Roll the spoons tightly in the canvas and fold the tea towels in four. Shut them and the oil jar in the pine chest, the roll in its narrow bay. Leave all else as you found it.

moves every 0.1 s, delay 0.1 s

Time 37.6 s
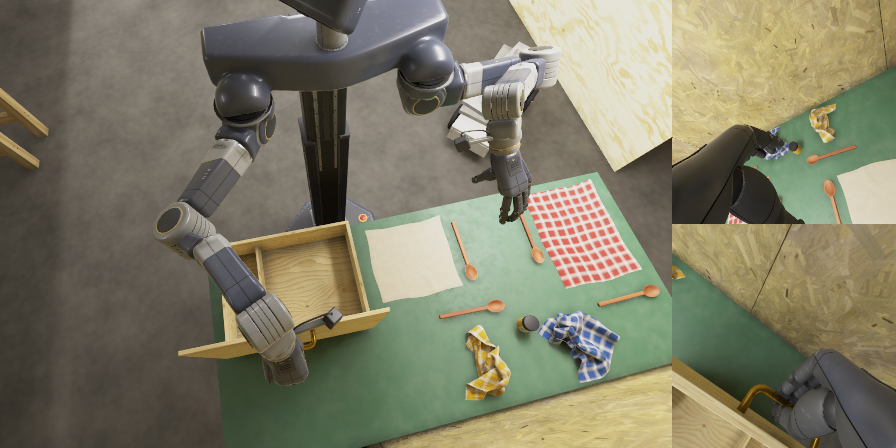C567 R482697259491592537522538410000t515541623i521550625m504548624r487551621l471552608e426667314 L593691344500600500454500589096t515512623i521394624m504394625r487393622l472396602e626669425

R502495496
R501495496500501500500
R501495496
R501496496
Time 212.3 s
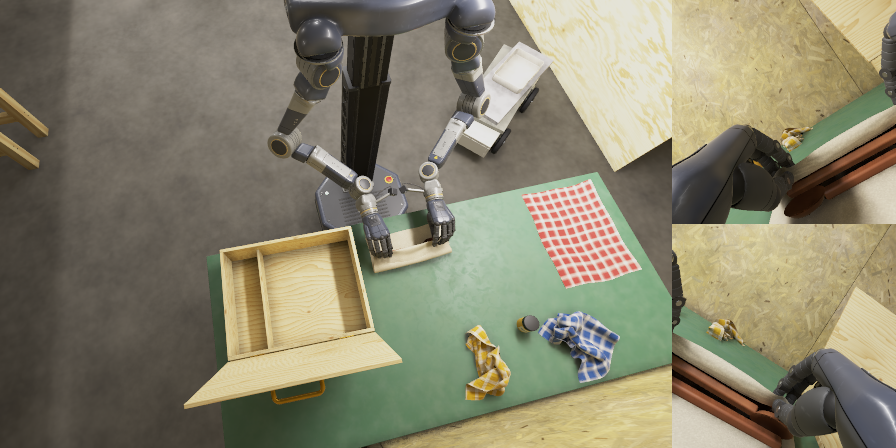C567 R544790343526572436517431430000t516544623i522558626m504556624r487554621l472556609e458752429 L587791354506572431482569570000t517450621i523440626m504445624r487446622l472444609e623754471

R499498501t499484502i500508500m500508501r500509500l499510500 L500497501t498524504i498494499m501490501r500490500l500492500
R499497501t500493500i500504500m500504500r500504500l500506500 L500497501t499512502i499496500m500496500r500497500l500496500
R500497501t500492500i500507500m500507500r500507500l500508500 L500497501t500510500i500492500m500493500r500493500l500492500
R500497501t500498500i500503500m500503500r500503500l501503500 L499498501500500499500t500505500i500497500m500498500r500497500l500496500
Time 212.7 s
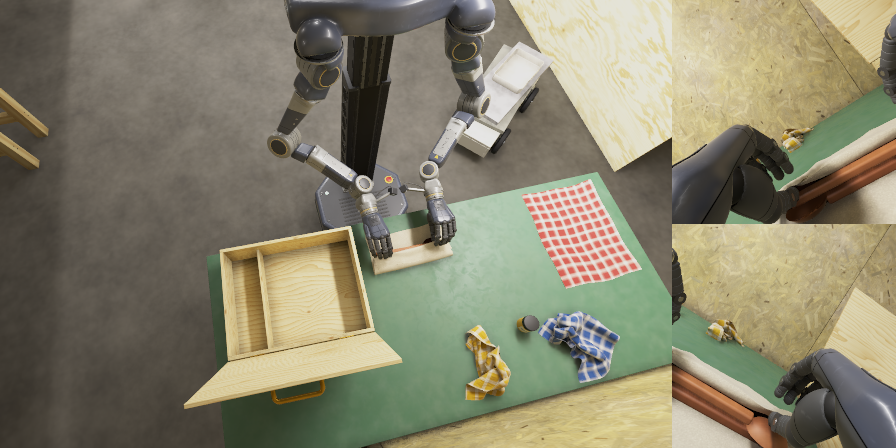C567 R544789343526572436517431430019t515530624i521564625m504564625r487564621l472566609e458752429 L587790354506572431482569570019t515470624i521437625m504436625r487437622l472435609e623754471

Rt500494500i500506500m500506500r500506500l500506500 L499497501t500509500i500494500m500494500r500493500l501493500
R500498501t500496500 L500497501t500503500i500497500m500497500r501496500
R500497501t500493500i500506500m500506500r500506500l500506500 L500497501t500505500i500494500m500494500r501494500l500493500
R500497501t500496500i500503500 L500497501r500496500l500496500
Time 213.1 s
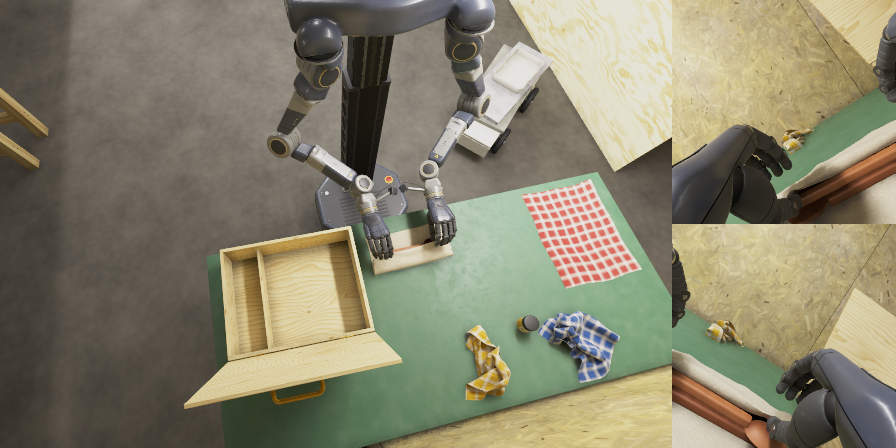C567 R544789343526572436517431430029t515525624i521569625m504569625r487570621l472572609e458752429 L587789354507572431483569570031t515477624i521431625m504431625r487430622l473429609e623754471

R500497501t500494500i500506500m500506500r500506500l500506500 L500497501t500505500i500494500m500494500r500494500l500494500
R500497501i500504500m500504500r500504500l500504500 L500497501t500503500i500497500m500497500r500497500l500497500
Rt500494500i500506500m500505500r500505500l500506500 L500497501t500506500i500495500m500494500r500495500l500495500
R499498501t500496500i500503500l500503500 L500497501t500504500m500497500l500497500
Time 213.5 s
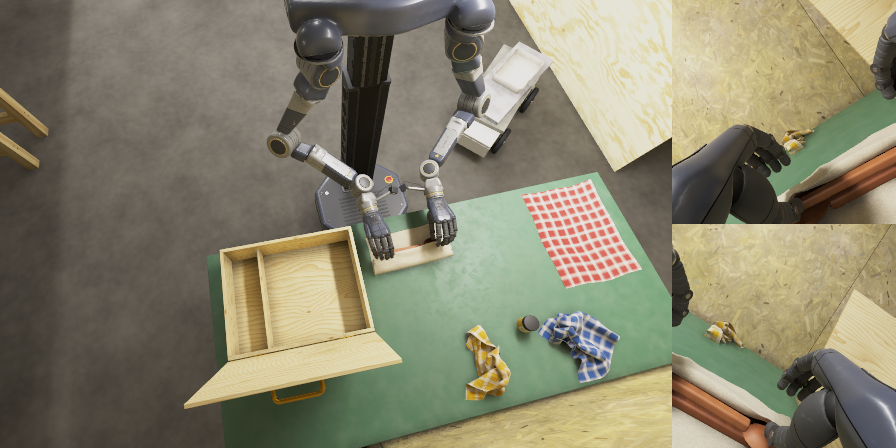C567 R544788343526572436517431430042t515518624i521576625m504576625r487576621l472578609e457752429 L587788354507572431483569570042t515481624i521425625m504425625r488424622l472422609e623754471

R500497501t500495500i500505500m500505500r500505500l500505500 L500497501t500506500i500494500m500494500r500494500l500494500
R500497501 L500497501t500503500i500497500m500497500r500497500l500497500
R500497501t500495500i500506500m500506500r500506500l501504500 L500497501t500506500i500494500m500494500r500494500l500495500
Rt500496500m500504500l500504500
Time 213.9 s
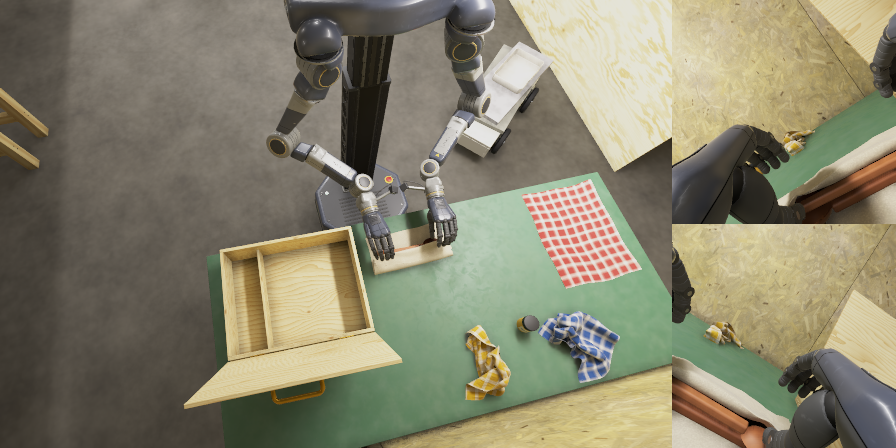C567 R544787343526572436517431430053t515513624i521581625m504581625r487581621l472584609e457751429 L587787354507572431483569570053t515487624i521420625m504419626r488419622l472417609e623754472

R500498501 Ll500497500
Rl500501500 L500499501i500499500
hold
hold
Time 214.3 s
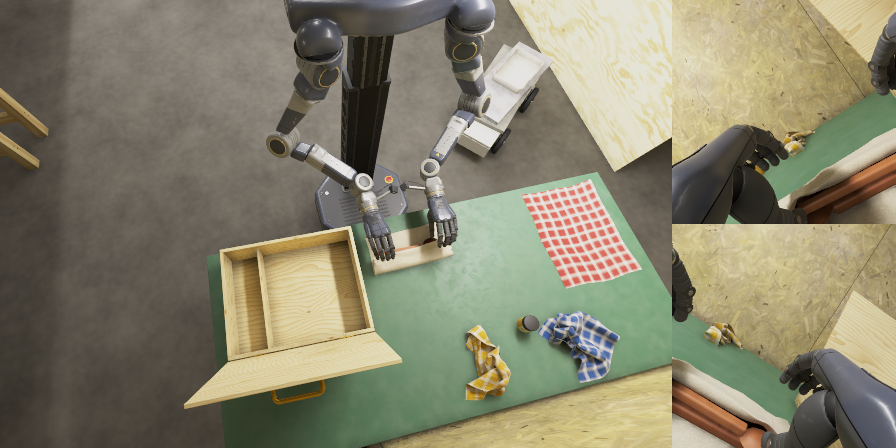C567 R544786343526572436517431430059t515510624i521584625m504584625r487585621l472587609e457751429 L587787354507572431483569570060t515491624i521416625m504416625r487415622l472413609e623754472

R500496501t500496500i500503500m500503500r500503500l500503500 L500495501501500501500t500504500i500496500m500496500r500496500l500497499
R500491501502500500500t500490500i500510500m500510500r500510500l500507498 L500490501502500501500t500510500i500490500m500490500r500490500l500492498
R499486499504499500500 L500486500503501501500
R500483498504499500500t500498500i500502500m500502500r500502500l500502499 L501483498504501502500t501502500i500498500m500498500r500498500l500498500
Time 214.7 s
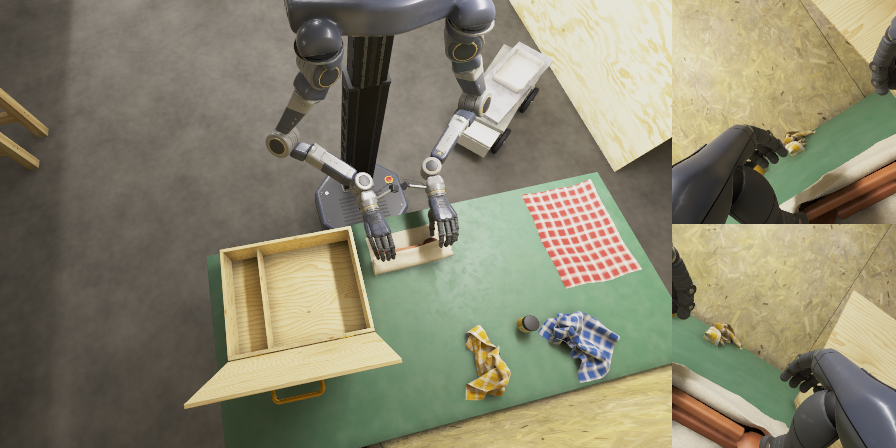C567 R544783343527574438518433428075t515502624i521593625m504592625r487593622l472592608e456751429 L587783354506574433482567572077t514499624i521407625m504407626r487407622l472406607e624753472

R501483496506499501500t500494500i500506500m500506500r500506500l500506497 L501484495506501503500t501507500i500494500m500494500r500494500l500495498
R502485493508500501500t500487499i500511500m500513500r500513500l500512495 L501486493508501503500t501513499i500487499m500487500r500490500l500491495e496502493
R504489490510499501500i500512499m500514500 L502489490509501503500l500492496e498501487
R505492488511499502500i500507499 L502491488510501503500r500492499l500493496
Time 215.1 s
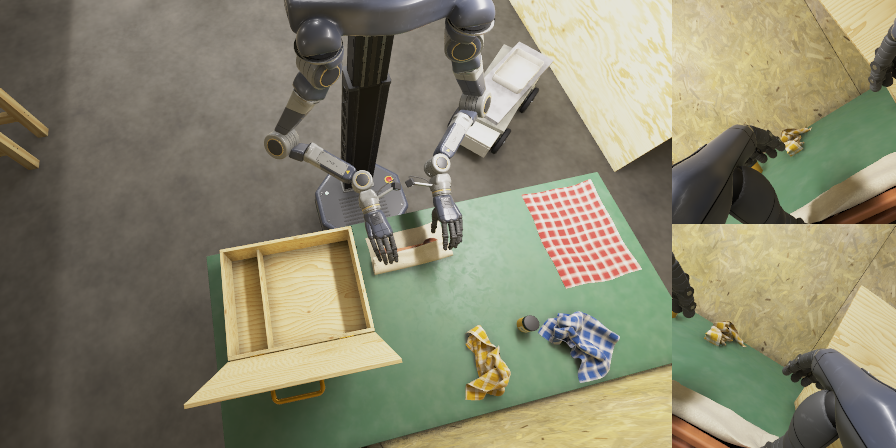C567 R545778341526580445519440422094t515492624i521602625m504601626r487602622l472601604e456750426 L587778352502580440480559578096t515508624i521397625m504398626r487399622l472401605e624754471

R505494487511499502500 L502494486510501503500
R506496487511499501500l500500501 L502496485510500504500r500497500
R506499486511500501500 L502499484511500504500
R507501485511500502500l499500500 L502500484511500503500
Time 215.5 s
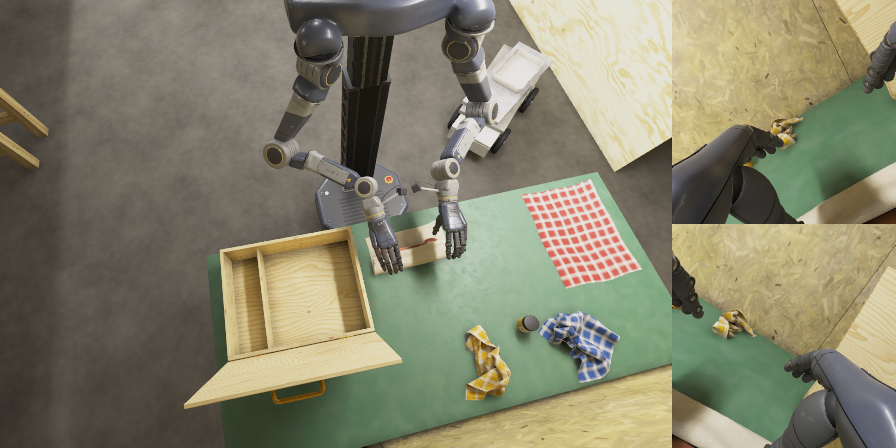C567 R548776334524589462522457412096t515488623i521606624m504606625r487606621l472604603e458745410 L588777344496589455478543588096t516512623i521394624m504394626r487393622l473398604e629749456

R507502485511500502500l500501500 L503501483510500503500
R507503485510500502500 L503503482510500503500
R508504484510500502500 L503504482511500504500
R508504485510500502500 L502503483510501504500e507478469
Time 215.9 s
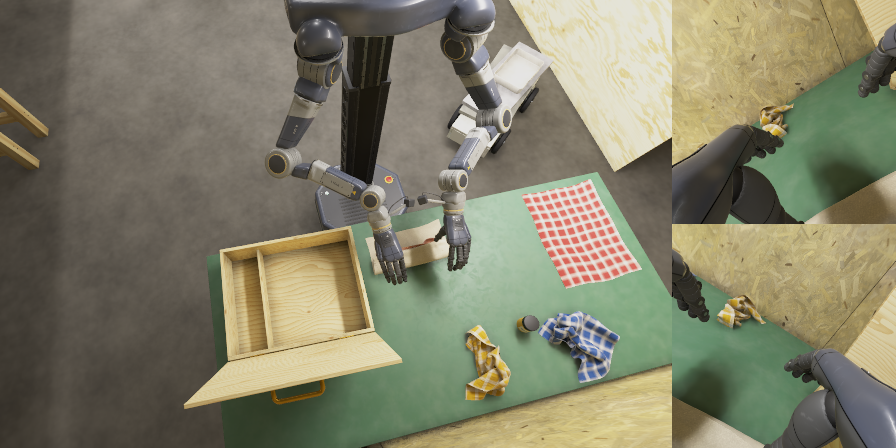C567 R551778327521595477523472407096t515488623i521606624m504606625r487606621l472604602e462737397 L589778337491595471477527593096t516512623i521394624m504394626r487393622l473398603e633742442

R506503488509500502500 L502502487508501502500
R504501492506500501500 L501501491506500501500
R502500497503500500500 L500500496503500501500
R500499500
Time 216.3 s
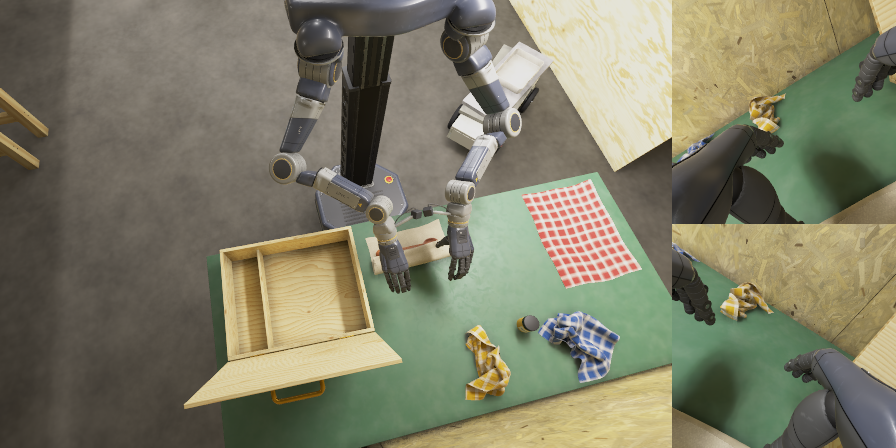C567 R553779323519597487523483404096t515488623i521606624m504606625r487606621l472604602e465733391 L590779332489597480477517596096t516512623i521394624m504394626r487393622l473398603e634736434

L500499502
hold
hold
R500502501 L500502501
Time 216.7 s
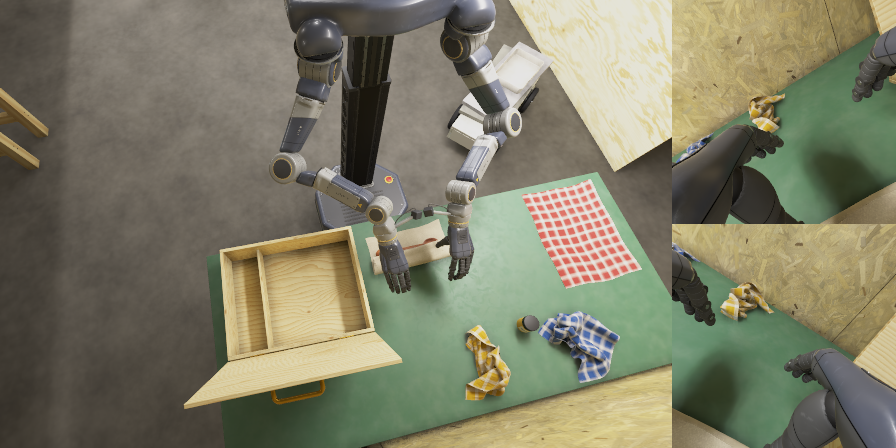C567 R553779323519597487523482404096t515488623i521606624m504606625r487606621l472604602e465732391 L590779332489597480477517596096t516512623i521394624m504394626r487393622l473398603e634736434

R500504500 L500504501
R500506500 L500507501
R500508499 L500509501
R500510499 L500510501
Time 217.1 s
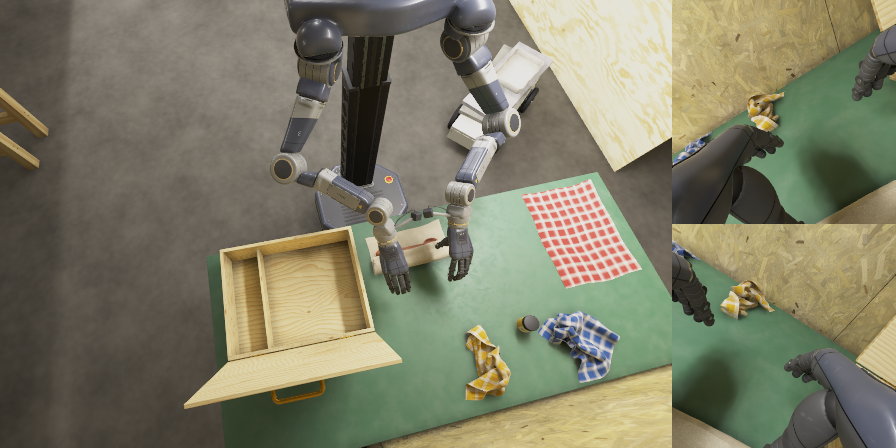C567 R553782323519597487523482404096t515488623i521606624m504606625r487606621l472604602e466733391 L590782332489597480477517596096t516512623i521394624m504394626r487393622l473398603e633737435

R500509499e503500498 L500510501
R500509499 L500510501500499500500
R500509499 L499509501
R501507500 L500507501
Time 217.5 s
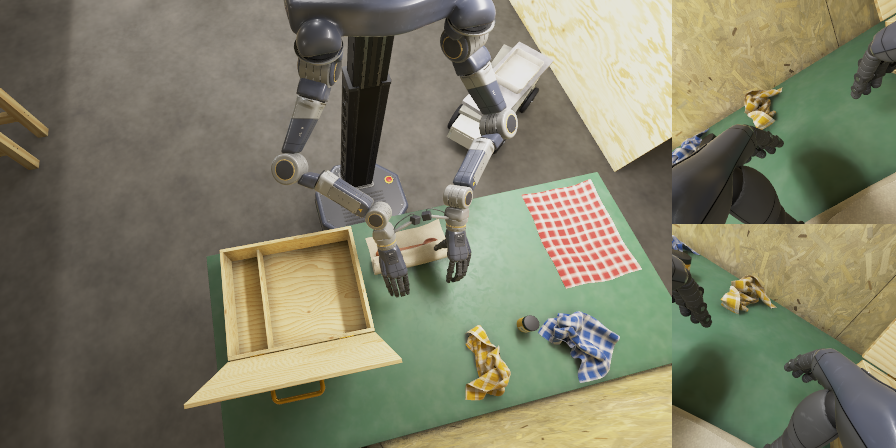C567 R553786322519597487524482404096t515488623i521606624m504606625r487606621l472604602e467734391 L590786332489597480476517596096t516512623i521394624m504394626r487393622l473398603e632739435

R500504499 L500505501
R500501500 L500502501
R500500501 L500500501
hold
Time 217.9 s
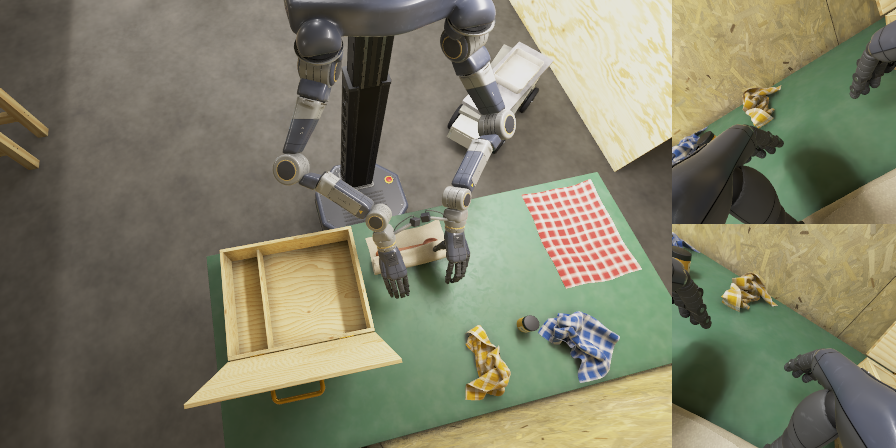C567 R553788321519597487523482404096t515488623i521606624m504606625r487606621l472604602e468735392 L590788332489597480476517596096t516512623i521394624m504394626r487393622l473398603e631740435

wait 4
L500498501
hold
hold
hold
L500500501
R500501501
hold
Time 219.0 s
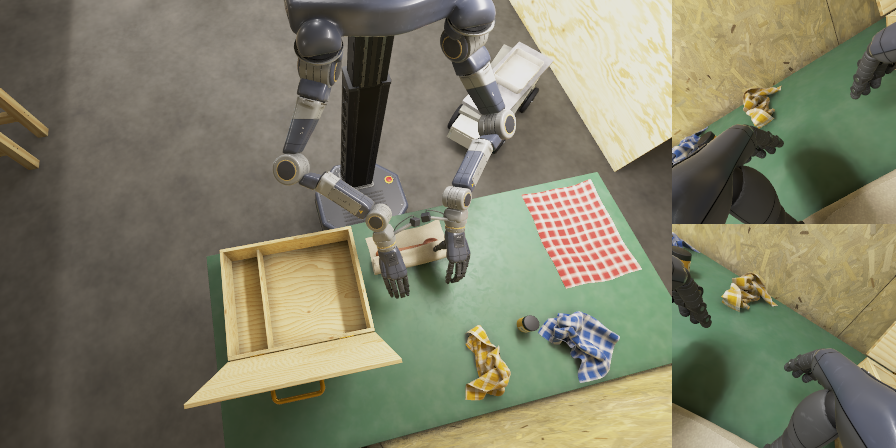C567 R553788321519597487523482404096t515488623i521606624m504606625r487606621l472604602e468735392 L590788332489597480476517596096t516512623i521394624m504394626r487393622l473398603e631740436

R500501501
R500501501
R500502501 L500500501
hold
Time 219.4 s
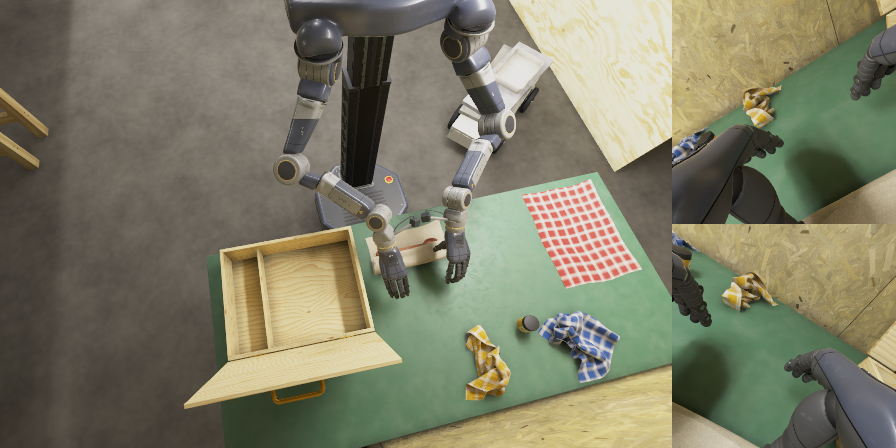C567 R554789321519597487523482404096t515488623i521606624m504606625r487606621l472604602e468735392 L590788332489597480476517596096t516512623i521394624m504394626r487393622l473398603e631740436

R500501502
hold
R500501501
R500501501
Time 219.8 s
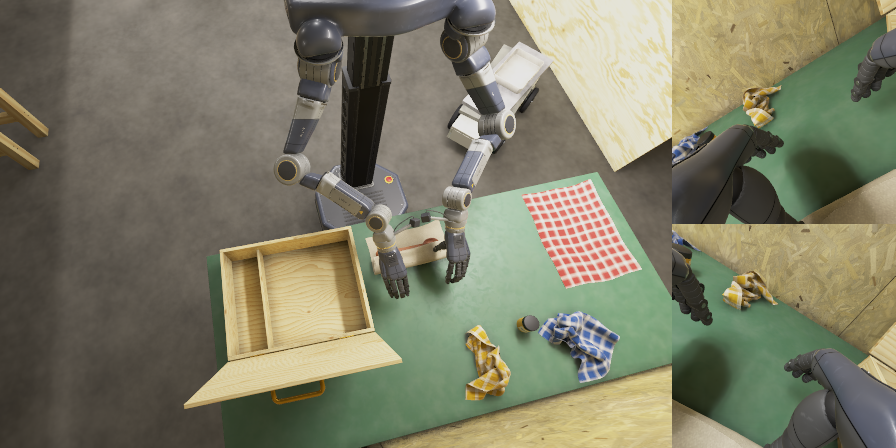C567 R554789322519597487523482404096t515488623i521606624m504606625r487606621l472604602e468735392 L590788332489597480476517596096t516512623i521394624m504394626r487393622l473398603e631740436

R501501501 L500500501
hold
R500500501
hold
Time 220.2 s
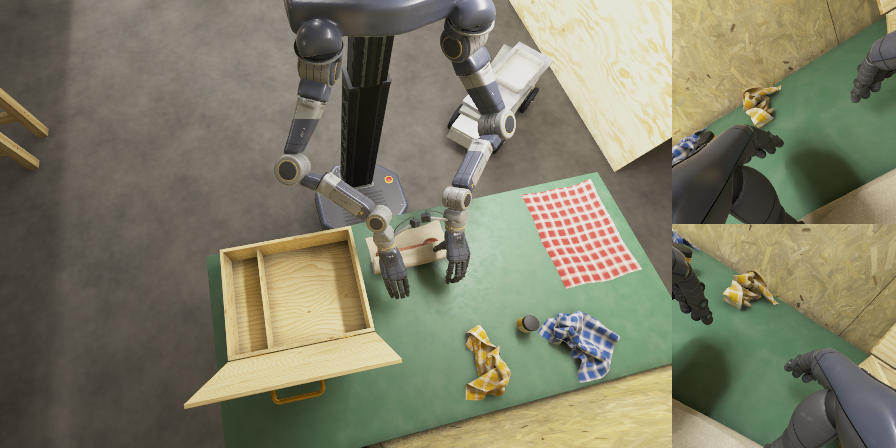C567 R554790321519597487523482404096t515488623i521606624m504606625r487606621l472604602e469735392 L590789332489597480476517596096t516512623i521394624m504394626r487393622l473398603e631740436

hold
R499500502t501500500 L499500502
R499500504 L499500503
R499500505 L499499504
R499500505t500499500 L499499504
R499500504 L499500505
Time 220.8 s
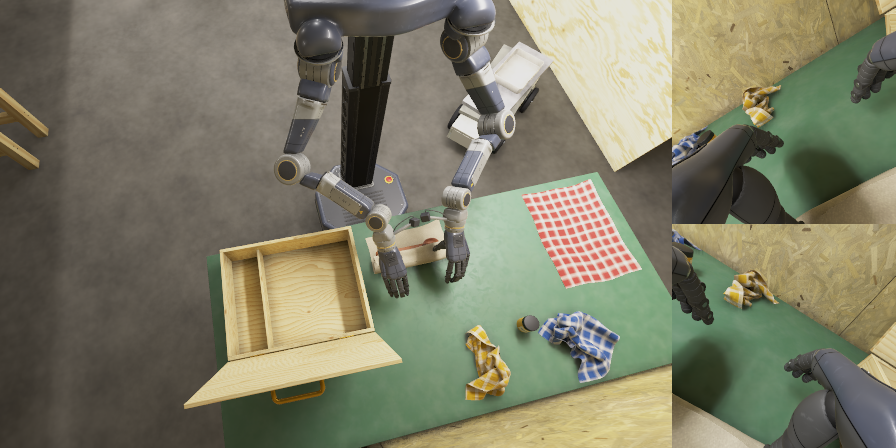C567 R554790323520597487523482404096t515488623i521606624m504606625r487606621l472604602e468736393 L590789333489597480476517596096t516512623i521394624m504394626r487393622l473398603e631740436

R499500504 L499500505
R499500505 L499500504
R499500505 L499500504
R499500505 L499500504
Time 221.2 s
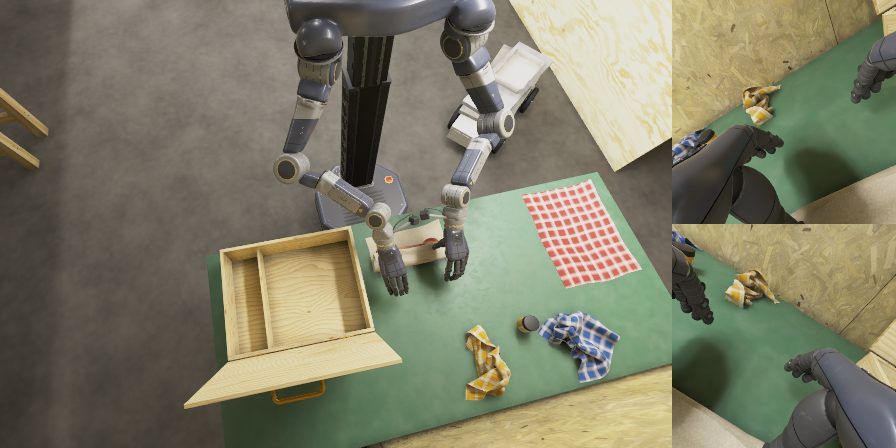C567 R553790324519597487523483404096t516488623i521606624m504606625r487606621l472604602e467737394 L589789335489597480476517596096t516512623i521394624m504394626r487393622l473398603e631741438

R499500505 L499499504
R499500504 L499499504
R499500504 L499500505
R499500505t499500500 L499500505
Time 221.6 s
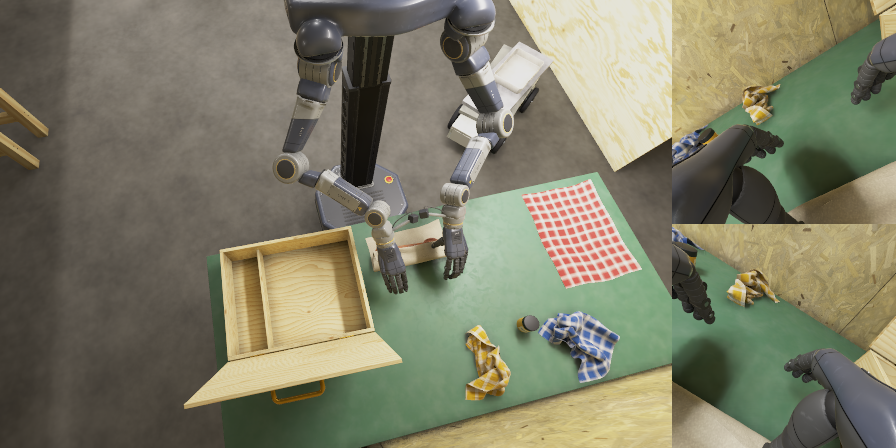C567 R553791326519597487523482404096t516487623i521606624m504606625r487606621l472604602e467738395 L589789336489597479476517596096t516512623i521394624m504394626r487393622l473398603e631742439

R499500505 L499500504
R499500505 L498500504
R499501504 L498499504
R499501504 L499499505
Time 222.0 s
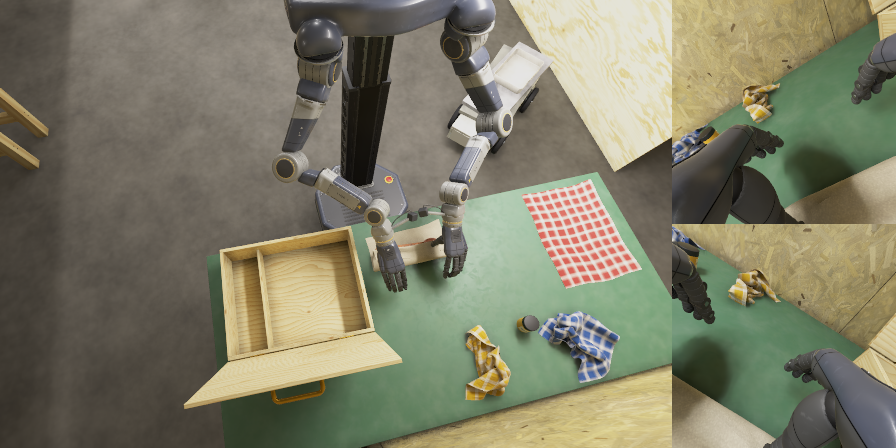C567 R552791327519597487523482404096t515488623i521606624m504606625r487606621l472604602e466739397 L588789337489597480476517596096t516512623i521394624m504394626r487393622l473398603e631743440

R499501505 L499500505
R499500505 L499500504
R499499505 L499500504
R499500504 L499499504
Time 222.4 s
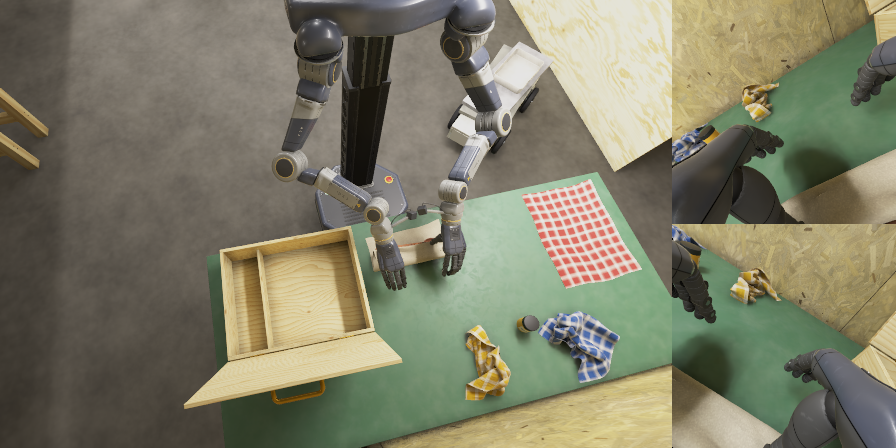C567 R552792329519597487523482404096t515488623i521606624m504606625r487606621l472604602e466739398 L588789339489597480476517596096t516512623i521394624m504394626r487393622l473398603e631743441

R499501504 L499499504
R499500504 L500500504
hold
hold
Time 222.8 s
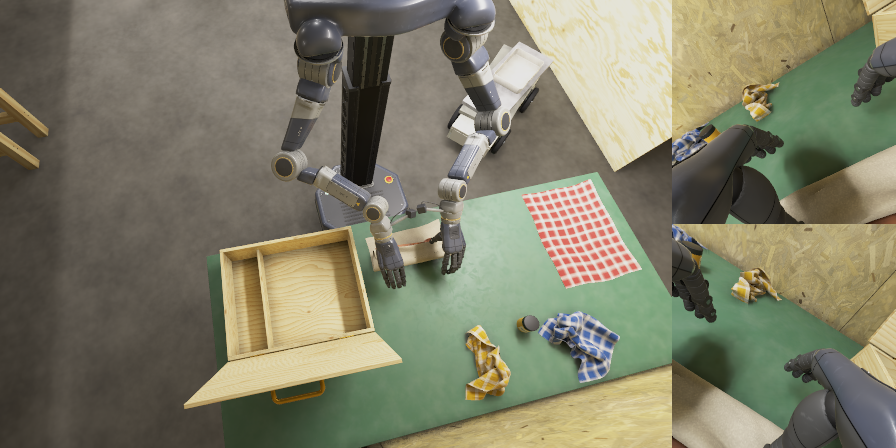C567 R552792330519597487523482404096t515488623i521606624m504606625r487606621l472604602e465740399 L588789340489597480476517596096t516512623i521394624m504394626r487393622l473398603e631744442

R500500501
hold
L500499499
L500499497
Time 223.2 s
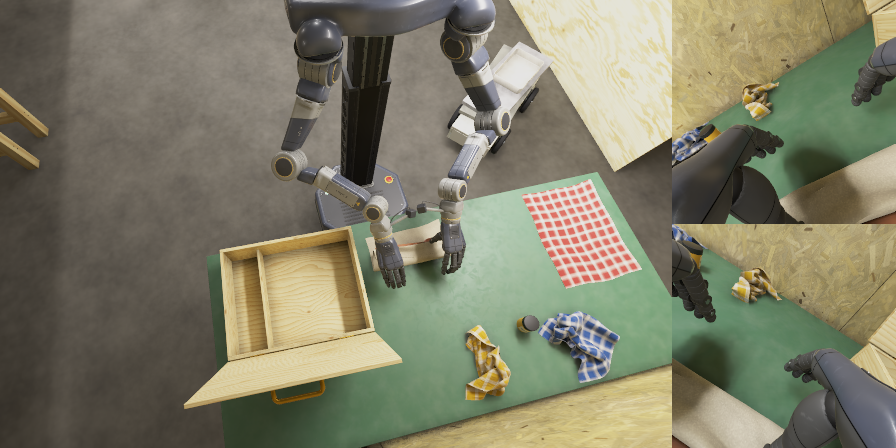C567 R552792330519597487523482404096t515488623i521606624m504606625r487606621l472604602e465740399 L588790340489597480476517596096t516512623i521394624m504394626r487393622l473398603e631744443

L500499494
L501499491
L502499490
L501499490
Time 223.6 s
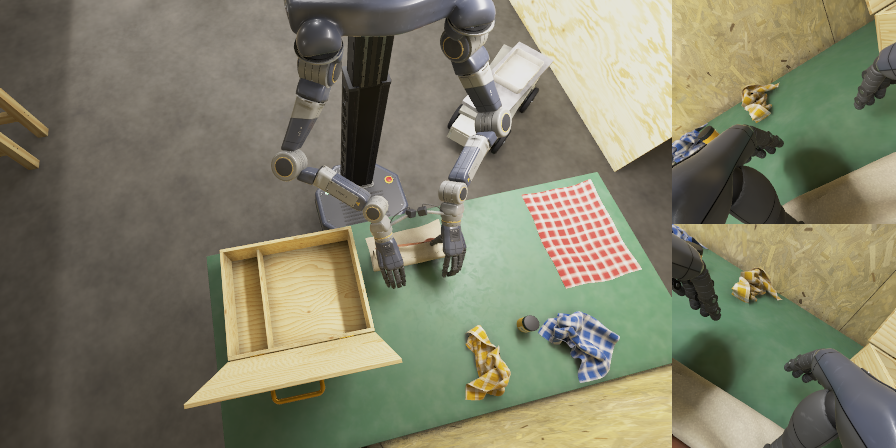C567 R552792330519597487523482404096t515488623i521606624m504606625r487606621l472604602e465740399 L588789337489597480476517596096t516512623i521394624m504394626r487393622l473398603e631743440

L501499491
L501498493
L501498496
L500499499
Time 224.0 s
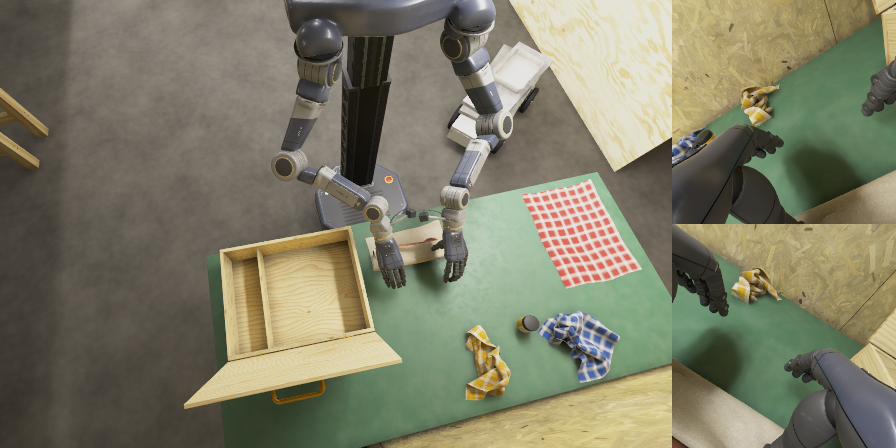C567 R552792330519597487523482404096t515488623i521606624m504606625r487606621l472604602e465740399 L589789333489597480476517596096t516512623i521394624m504394626r487393622l473398603e630741436

hold
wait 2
L499500501
hold
L500501501
